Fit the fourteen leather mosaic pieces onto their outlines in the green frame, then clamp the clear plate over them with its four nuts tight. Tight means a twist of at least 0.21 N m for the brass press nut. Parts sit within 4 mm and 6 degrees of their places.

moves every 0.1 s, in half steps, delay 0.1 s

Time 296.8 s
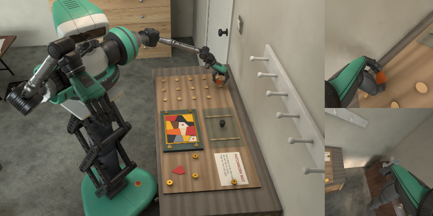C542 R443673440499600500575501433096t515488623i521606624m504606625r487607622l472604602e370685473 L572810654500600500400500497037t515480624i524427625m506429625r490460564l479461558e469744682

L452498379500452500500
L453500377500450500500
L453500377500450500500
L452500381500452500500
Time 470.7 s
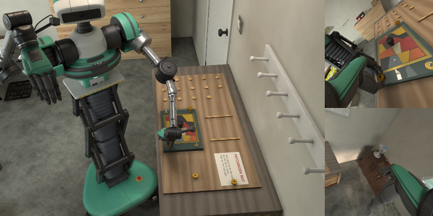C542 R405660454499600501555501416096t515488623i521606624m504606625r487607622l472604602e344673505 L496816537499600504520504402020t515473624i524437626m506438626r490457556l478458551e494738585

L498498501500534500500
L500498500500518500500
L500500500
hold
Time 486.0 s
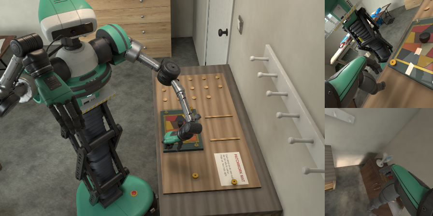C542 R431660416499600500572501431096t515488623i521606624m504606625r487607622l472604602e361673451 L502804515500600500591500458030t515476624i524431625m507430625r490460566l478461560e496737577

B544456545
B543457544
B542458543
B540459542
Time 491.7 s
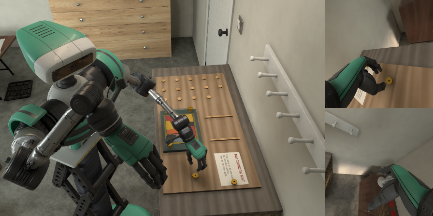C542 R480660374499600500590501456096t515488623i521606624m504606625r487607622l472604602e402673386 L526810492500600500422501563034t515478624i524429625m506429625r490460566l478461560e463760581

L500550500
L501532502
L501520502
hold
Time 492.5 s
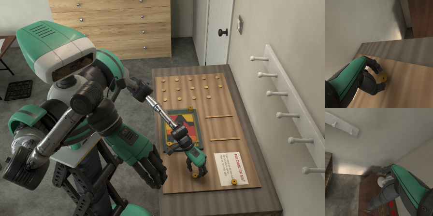C542 R481660374499600500590501456096t515488623i521606624m504606625r487607622l472604602e402673386 L526818492500600500421500561034t515478624i524429625m506429625r490460566l478461560e461762579

hold
L503506501
L503514501
L503522501
L501524502
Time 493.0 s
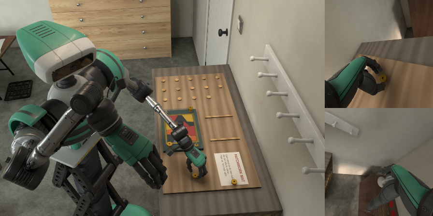C542 R481660374499600500590501456096t515488623i521606624m504606625r487607622l472604602e402673386 L527820492500600500421500561034t515478624i524429625m506429625r490460566l478461560e461763578

L501518502499498498500
L500512500
hold
hold
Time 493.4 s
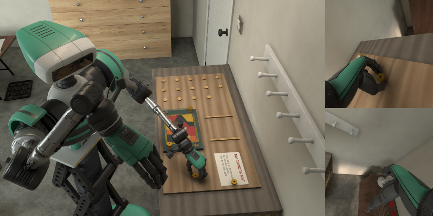C542 R481660374499600500590501456096t515488623i521606624m504606625r487607622l472604602e402673386 L527824492501600500420500560034t515478624i524429625m506429625r490460566l478461560e460764577

hold
Lt500495500i500505500m500505500
hold
Li500505500m500505500
Lt500496500i500505500m500505500
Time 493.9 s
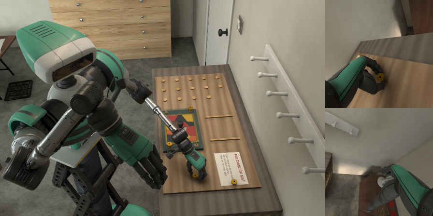C542 R481660374499600500590501456096t515488623i521606624m504606625r487607622l472604602e402673386 L527824492501600500420500560025t515473624i524434625m506433625r490460566l478461560e460764577

Li500505500m500505500
Lt500501500i500503500m500502500
Lt500495499m500502499
Lt501488497i499503499m500504498r500500497l501499498
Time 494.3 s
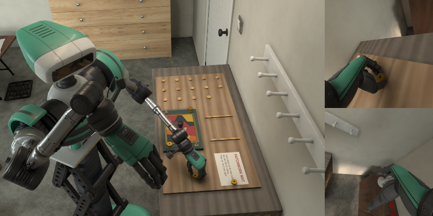C542 R481660374499600500590501456096t515488623i521606624m504606625r487607622l472604602e402673386 L527824492501600500420501560023t515474625i524437626m506436626r490460566l478461560e460764578

Lt501484496i499505498m500505497
Lt501486496i499506498m500506497r500500497l501499497
Lt501486496i499508497m500508497r500500497
Li499508498l500500498
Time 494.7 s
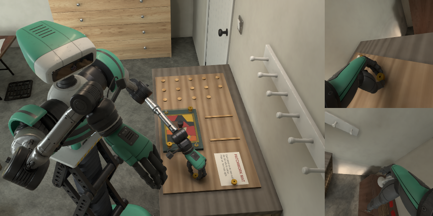C542 R481660374499600500590501456096t515488623i521606624m504606625r487607622l472604602e402673386 L527824492501600500420500560020t515471624i524437625m506436625r490460562l479460556e460764578

Lr500500497l500500498
hold
Li499507498r500499497l500499498
L498496501
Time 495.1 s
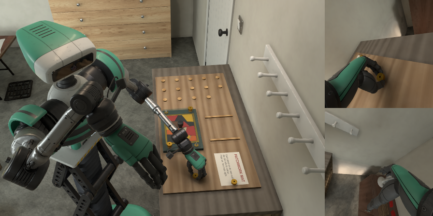C542 R481660374499600500590501456096t515488623i521606624m504606625r487607622l472604602e402673386 L527824492501600500420500560019t515471624i524437625m506436625r490460559l478460554e460764578

L498488501r500499498l500499498
L500472500
L500456500
L499434507500498500500r500499499l500499498
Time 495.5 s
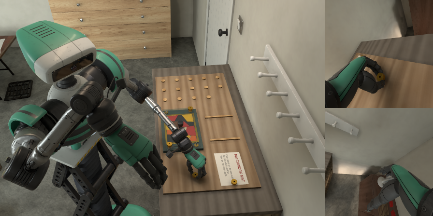C542 R481660374499600500590501456096t515488623i521606624m504606625r487607622l472604602e402673386 L527820492501600500420501560019t515471624i524437625m506436625r490459557l478459552e461762579

L495412519500490500500
L485420549500474500500
L471456589501452502500r499499499
L472486617501436502500
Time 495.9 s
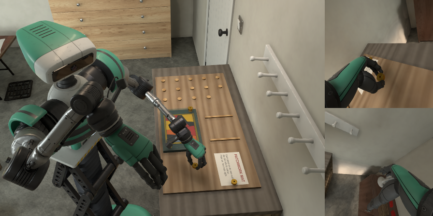C542 R481660374499600500590501456096t515488623i521606624m504606625r487607622l472604602e402673386 L525805499501600500413501549019t515471624i524437625m506436625r490458556l478458551e458759587

L485498624500430500500
L499500626500428500500
L506500627503426501500e454488531
L505500630503428501500e457488526
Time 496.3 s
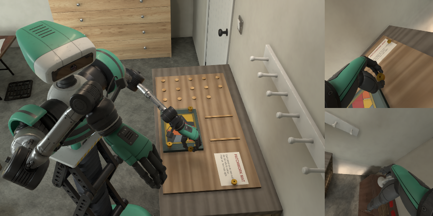C542 R480660374499600500590501456096t515488623i521606624m504606625r487607622l472604602e402673386 L523804528500600499400500496019t515471624i524437625m506436625r489457556l478458550e447756597

L497500633502430499500e451490524
L485502635502432499500e446492522
L475502635503434501500e440494518
L464500631503436501500e435496511
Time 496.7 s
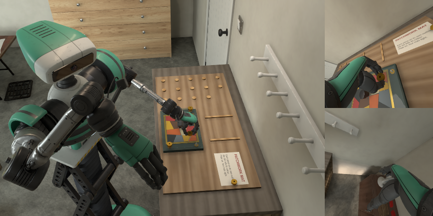C542 R481660374499600500590501456096t515488623i521606624m504606625r487607622l472604602e403673386 L521804555500600499413500450019t515471624i524437625m506436625r489457556l478458550e436753602

L454500628503436501500e431496506
L447500625503438501500e427498501
L440502623502438499500e427498495
L430502616502438499500e425500489
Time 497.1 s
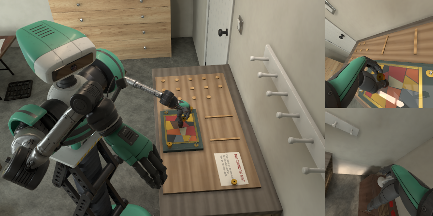C542 R481660374499600500590501456096t515488623i521606624m504606625r487607622l472604602e402673386 L511804580501600499442499418019t515471624i524437625m506436625r489457556l478458550e421753602

L418500608503438501500e424500483
L416506596503442501500e431502478
L423516583501448502500e442502478
L444528559501462502500
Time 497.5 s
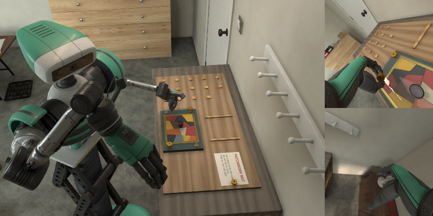C542 R480660374499600500590501456096t515488623i521606624m504606625r487607622l472604602e402673386 L495806600501600499479499402019t515471624i524437625m506436625r489457556l478458550e407753599

L471534531
L491534510503494501500
L498524501
L500512500t502486497
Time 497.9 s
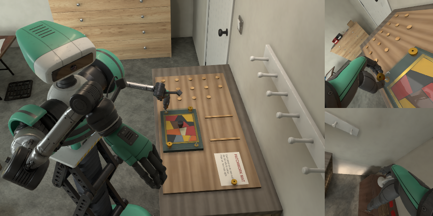C542 R481660374499600500590501456096t515488623i521606624m504606625r487607622l472604602e402673386 L492812604500600500488500401019t515471624i524437625m506436625r489457556l478458550e404754597

hold
hold
L499500498
hold
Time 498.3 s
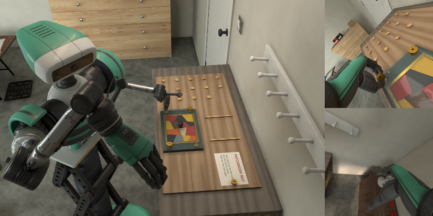C542 R481660374499600500590501456096t515488623i521606624m504606625r487607622l472604602e402673386 L492813604500600500488500401019t516471625i524437625m506436625r489457556l478458550e405754597

L500500500
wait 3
L500500500
L500504500
L502508499
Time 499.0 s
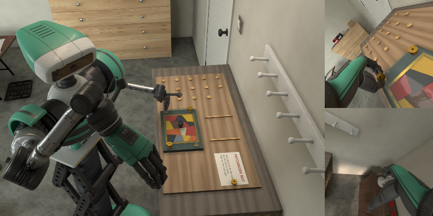C542 R481660374499600500590501456096t515488623i521606624m504606625r487607622l472604602e402673386 L492813604500600500488500401019t516471625i524437625m506436625r489457556l478458550e405754596

L502510499
L500510500
L500510500
L500510500
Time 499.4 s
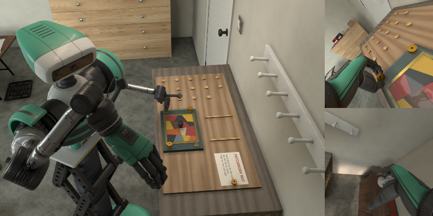C542 R481660374499600500590501456096t515488623i521606624m504606625r487607622l472604602e402673386 L492816604500600500488500401019t516471625i524437625m506436625r489457556l478458550e405755596

L500508500t501486495m500506498
L500498500
hold
L500500500
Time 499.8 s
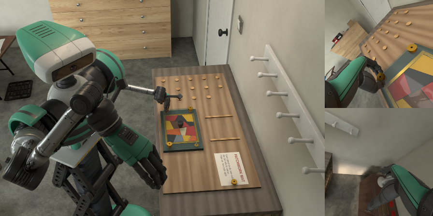C542 R481660374499600500590501456096t515488623i521606624m504606625r487607622l472604602e402673386 L492816604500600500488500401019t516471624i524437625m506436625r489457556l478458550e405755596

hold
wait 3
L498498501500502500500
L498498501500506500500
L498498501498516501500t500487497
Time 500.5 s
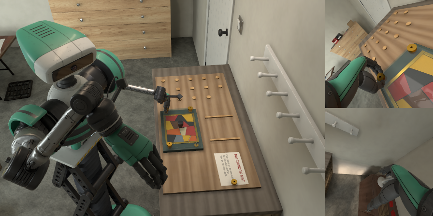C542 R481660374499600500590501456096t515488623i521606624m504606625r487607622l472604602e402673386 L492816604500600500485500401019t517471624i524437625m506436625r489457556l478458550e405755596

L498498501498532501500
L497498499498564501500e449462507
L497500499497596499500e425460489
L497500497497614499500e421460480
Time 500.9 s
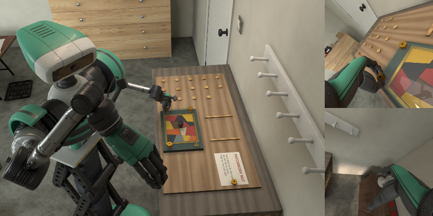C542 R481660374499600500590501456096t515488623i521606624m504606625r487607622l472604602e403673386 L492816604499600499447499415019t516471624i524437625m506436625r489457556l478458550e396748597

L497500497499616498500e442452495
L497500499501600497500e468444517
L497500499499584498500e491446532
L497500499498576501500
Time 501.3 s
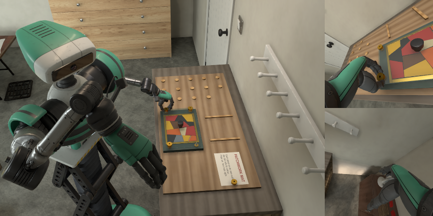C542 R481660374499600500590501456096t515488623i521606624m504606625r487607622l472604602e402673386 L492816604499600500403499478019t516470624i524436626m506435625r489457556l478458550e388738600

L498500501498574501500
L498500501497574499500
L498500501499574498500e520500513
L498500501500580500500e527526502
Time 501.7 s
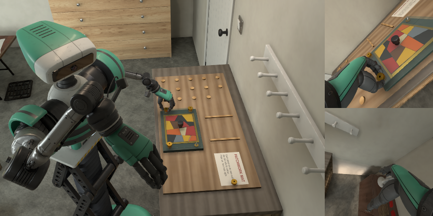C542 R481660374499600500590501456096t515488623i521606624m504606625r487607622l472604602e403673387 L492816604500600500403500523019t516470624i524436626m506435625r489457556l478458550e392735604

L498500501498588501500e539556489
L501498502497598499500e557572486
L500498500497608499500e578562497
L500500500500614500500
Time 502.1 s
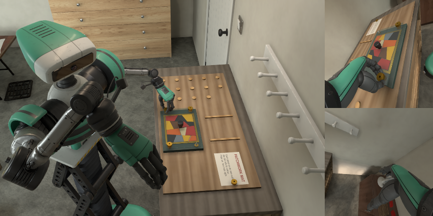C542 R481660374499600500590501456096t515488623i521606624m504606625r487607622l472604602e402673386 L492816604501600500439501579019t516470624i524437626m506436625r489457556l478458550e403747602

L500498500501618502500
L500498500501618502500
L500498500499618503500
L500498500498616501500e598460530
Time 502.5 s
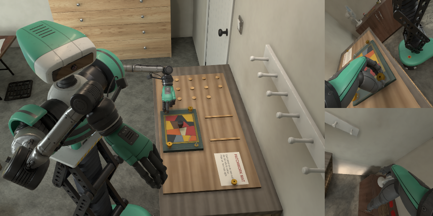C542 R481660374499600500590501456096t515488623i521606624m504606625r487607622l472604602e402673386 L492816604500600500518500598019t516471624i524437625m506436625r489457556l478458550e423743610

L500498500500616500500
L500498500500616500500
L500498500501616502500e572458512
L500498500499616503500
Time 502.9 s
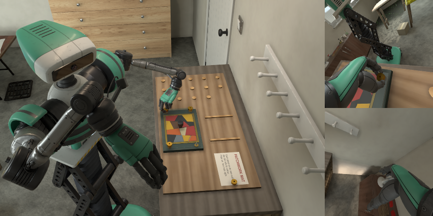C542 R481660374499600500590501456096t515488623i521606624m504606625r487607622l472604602e402673386 L492816604500600500590500544019t516471624i524437625m506436625r489457556l478458550e440735613

L499498498498616501500
L497498499498602501500
L497498499500562500500
hold
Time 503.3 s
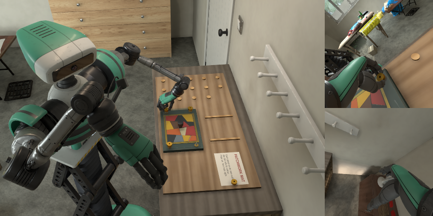C542 R481660374499600500590501456096t515488623i521606624m504606625r487607622l472604602e402673386 L492816604500600500599500488019t516471624i524437625m506436625r489457556l478458550e447728614

hold
L497498499498490501500t499488496i499505498m500505498
L499498498500474500500t500495498i500502499m500502499
L499498498500434500500t501500500i500499500m500499500
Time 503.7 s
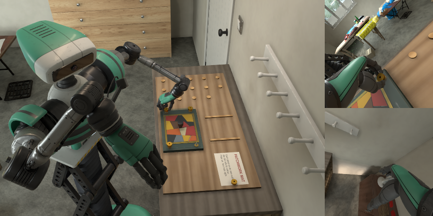C542 R481660374499600500590501456096t515488623i521606624m504606625r487607622l472604602e402673386 L492816604500600500600500493020t515472624i524438625m506436625r489457556l478458550e446729614

L500498500500396500500t501501500m500499500e472534494
L500500500500378500500t501501500i500498500m500499500
L500502500500376500500t500502500i500498500m500498500
L499502498500376500500t500502500i500497500m500497500
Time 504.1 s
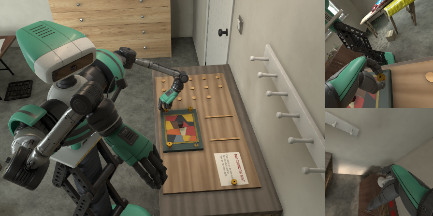C542 R481660374499600500590501456096t515488623i521606624m504606625r487607622l472604602e402673386 L492816604499600499567501574025t516474624i524435625m506434626r489457556l478458550e438737613

L498500501500374500500e412538486
L498500501500374500500t499500500i500498500r501503503l500501501
L498500501499376498500r500502506l501502505
L497500499499376498500r500501505l501502507e387528459
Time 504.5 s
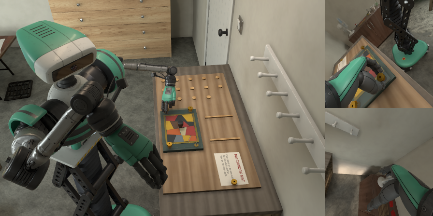C542 R481660374499600500590501456096t515488623i521606624m504606625r487607622l472604602e402673386 L492816604500600498484502599028t515475624i524432625m506432626r490460560l478460554e419745608

L497498499501376497500r500500503e386536440
L497498499502376499500r500500502l500500503e390544419
L499500498501376497500r500500502l500500502
L501500497501378497500r500500502
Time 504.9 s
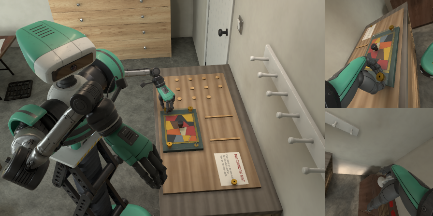C542 R481660374499600500590501456096t515488623i521606624m504606625r487607622l472604602e402673386 L491816604501600498413502550028t515475624i524432625m506431626r490460563l478460558e397752594

L501498497501380497500r500500502
L501498497503386497500i499500500r500500502l501501501
L503498497504392499500r500500502e482548395
L503498497502394499500e500544409
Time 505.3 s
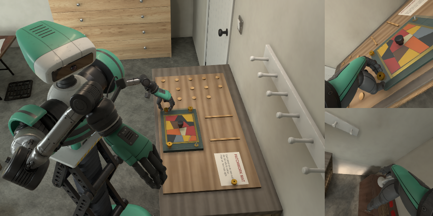C542 R480660374499600500590501456096t515488623i521606624m504606625r487607622l472604602e402673386 L491816604502600499404502472029t515475624i524431626m506431626r490460565l479461560e387759575

L503498497504392499500e516538431
L505498496504388499500e533538454
L506498498504382500500i500501500e555538487
L506498498504376500500e576534523
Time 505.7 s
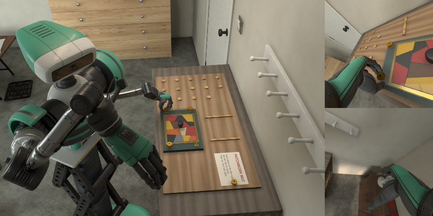C542 R480660374499600500590501456096t515488623i521606624m504606625r487607622l472604602e402673386 L491817604502600501445502417029t515475624i523431626m506431626r490460566l479461560e392767565

L504498500504374500500e595530550
L505496502504392500500e595520555
L504494500503438503500
L502494499
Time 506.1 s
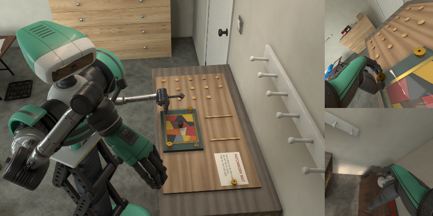C542 R481660374499600500590501456096t515488623i521606624m504606625r487607622l472604602e402673386 L492817604501600503513503401028t515475624i523432626m506431626r490460566l479461560e408771573

hold
hold
hold
hold
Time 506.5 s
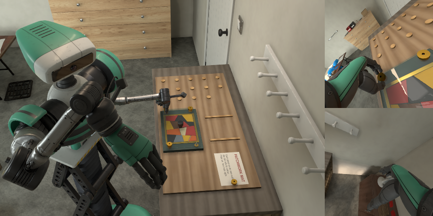C542 R480660374499600500590501456096t515488623i521606624m504606625r487607622l472604602e402673386 L491816604499600503514503401028t515475624i523432626m506431626r490460566l479461560e409771573

L503500503
hold
hold
hold
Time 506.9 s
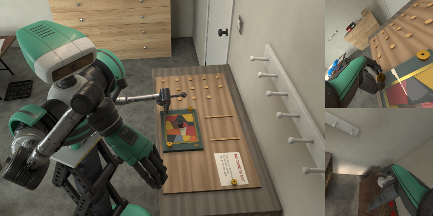C542 R481660374499600500590501456096t515488623i521606624m504606625r487607622l472604602e402673386 L492816604499600503513503401028t515475624i523432626m506431626r490460566l479461560e409771573

L502498499500502500500t500495500i500505500m500505500e497494514
L502498499500506500500m500506500e493488525
L500500500500516500500t500495500i500506500m500506500e482480535
L500500500500530500500t500501500m500501500
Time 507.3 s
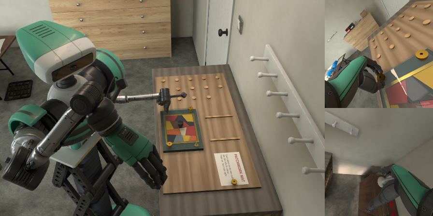C542 R481660374499600500590501456096t515488623i521606624m504606625r487607622l472604602e402673386 L492816604500600504506504400021t515473625i524437626m506436626r490460566l479461560e408769577

L498500501500566500500t500494498i500502499m500503498e438448551
L497500499500602500500t500489497i499504498m500505497r500500497l500500498e411422557
L495500498498620501500t500485496i499505498m500506497l501500497e406404557
L496500500498624501500r500500497e419410541
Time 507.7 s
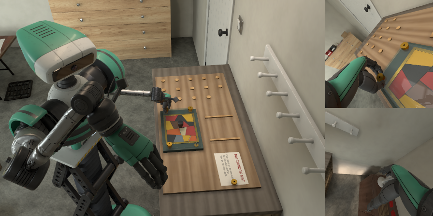C542 R481660374499600500590501456096t515488623i521606624m504606625r487607622l472604602e403673386 L492816604501600503449503414020t516471624i524437625m507436625r490460564l479461558e393756588

L496500501498626501500t499488497m499507498r500500497l501499497e441416536
L496500501497622499500e474406558
L497498503499602498500i499506498r500500497l500500498e499416563
L500500504499580498500m500508497r500499497l500500498
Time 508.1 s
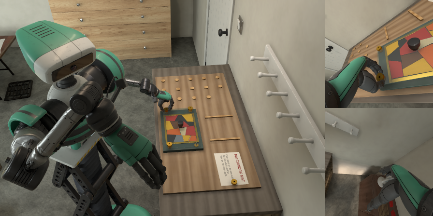C542 R481660374499600500590501456096t515488623i521606624m504606625r487607622l472604602e402673386 L492816604503600501401503486019t516470624i524437625m506436625r490460560l479460555e387738599

L500500504499568498500
L500498504497568499500r500499498l500499498e519496516
L500500504498574501500e525518507
L502498506499578498500t498488497m500507498r500499498l500499498e532546494
